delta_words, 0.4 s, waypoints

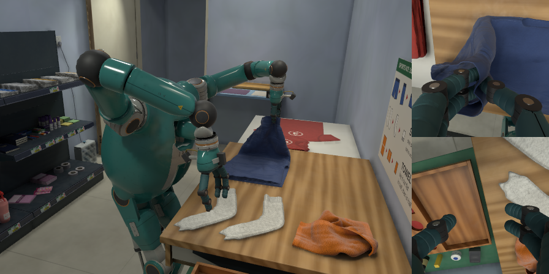R 36 453 796, 16 98 -7, 46 -1 89, 59, tips 0 -38 146, 12 37 147, -12 38 146. L 319 409 1445, 5 98 18, -29 18 -94, 0, tips 0 5 146, 12 -4 147, -12 -3 146. Base. Camera 1476, 1 33 94, 100 -3 0

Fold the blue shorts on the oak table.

R right 0 tipaway 0 open 1t500500500i500500500m500500500 L left 7 up 3 near 24 tipaway 7 tipright 2t500473483i500522488m500519490 B500500500
